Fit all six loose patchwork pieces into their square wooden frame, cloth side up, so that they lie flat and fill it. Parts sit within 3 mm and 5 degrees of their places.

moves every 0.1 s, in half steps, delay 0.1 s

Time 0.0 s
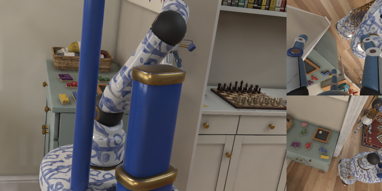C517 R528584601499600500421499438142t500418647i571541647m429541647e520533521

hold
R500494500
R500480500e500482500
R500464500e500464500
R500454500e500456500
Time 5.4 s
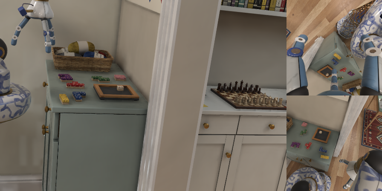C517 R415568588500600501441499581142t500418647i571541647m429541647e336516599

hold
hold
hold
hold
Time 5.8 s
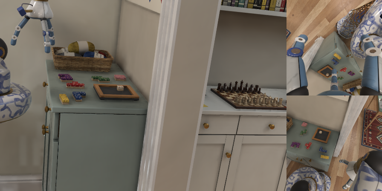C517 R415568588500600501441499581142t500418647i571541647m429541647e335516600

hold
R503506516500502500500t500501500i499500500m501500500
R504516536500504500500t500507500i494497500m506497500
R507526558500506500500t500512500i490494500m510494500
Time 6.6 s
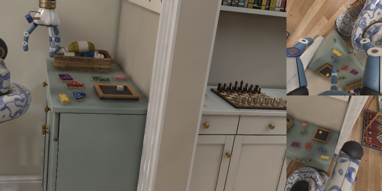C517 R418576608499600500447500585117t500433647i557533647m443533647e336514604

R515546607503512499500t500505500i490494500m510494500
R515548607503512499500t500507500i490494500m510494500
R514548609503512499500t500508500i490494500m510494500
R513546607503512499500t500508500i490494500m510494500
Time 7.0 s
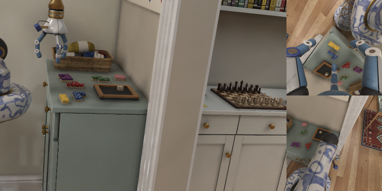C517 R422588634499600499456500590090t500442647i544525647m456525647e345508613

R515546607503510499500t500508500i490494500m510494500
R515546607503510499500t500508500i490494500m509494500
R515546607503512499500t500508500i495497500m505497500
R514546609503512499500t500511500i496498500m504498500
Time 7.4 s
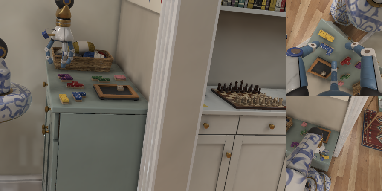C517 R425597654499600499463501593069t500451647i534519647m466519647e354505623

R515546607503510499500t500512500
R517548608504510499500t500506499i490494497m510494497
R515546605504512499500t500501500i499500500m501500500
R512542598503510499500t500502500
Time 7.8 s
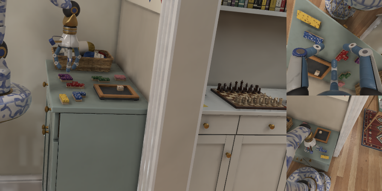C517 R428607677499600499471501596052t500462646i528516646m472516646e366504640

R511538582503508499500
R509534565503506499500t500502500i502501500m498501500
R507530547503506499500
R505522527
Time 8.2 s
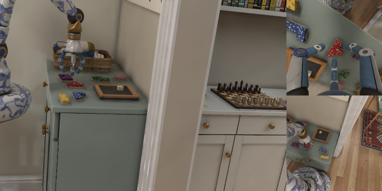C517 R430616694499600499476501597056t500464647i531518647m469518647e374507656

R503514514
R502506507
R499504502
R500502500
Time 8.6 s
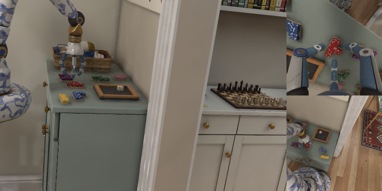C517 R431619697500600500478500597056t500464647i531518646m469518646e376509660

hold
hold
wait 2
R511518506
R521536512
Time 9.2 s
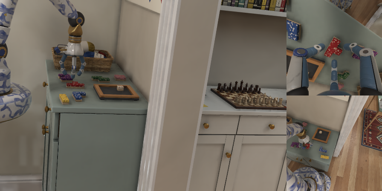C517 R431619697500600500478500597056t500464647i531518646m469518646e376509660

R521534514500502500500
R514524509
R507522505
R502526501t500503500i498498500m502499500
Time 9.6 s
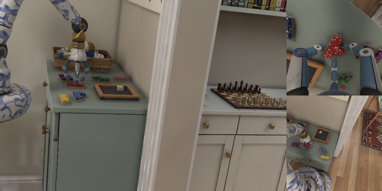C517 R435626699500600500478500598056t500464647i531518646m469518646e380512666

R500520500t500502500i498499500
R500512500t500504499i495497499m505497499
R500506500t500503500i497498500m503498500
Rt500503499i496498499m503498499
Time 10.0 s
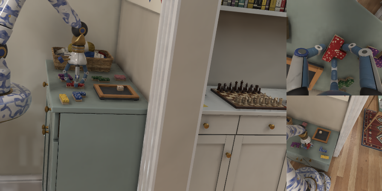C517 R435630699500600500478500598049t500467646i528516646m472516646e382513668

Rt500501501i500500501m500500501
Rt500502500i498499500m502498500
Rt500503499i496498499m504498499
Rt500504500i497498500m503498500
Rt500504501i497498501m503498501
Ri498498501m503499501
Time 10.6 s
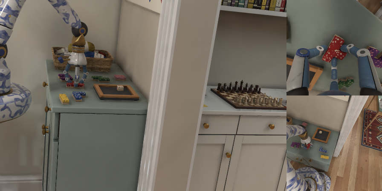C517 R435630699500600500478500598040t500472646i524514646m476514646e383513668

Rt500500499i499499499m501499499
Rt500502498i497498498m503498498
hold
Rt500505499i496497499m503497499
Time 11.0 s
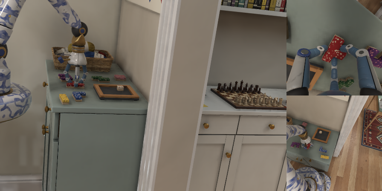C517 R435630699500600500478500598036t500472646i522513646m478513646e382513668

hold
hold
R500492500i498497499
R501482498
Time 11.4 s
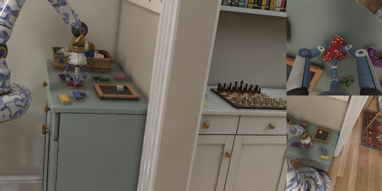C517 R435629699500600500478500598035t500473646i521513646m479513646e382513668

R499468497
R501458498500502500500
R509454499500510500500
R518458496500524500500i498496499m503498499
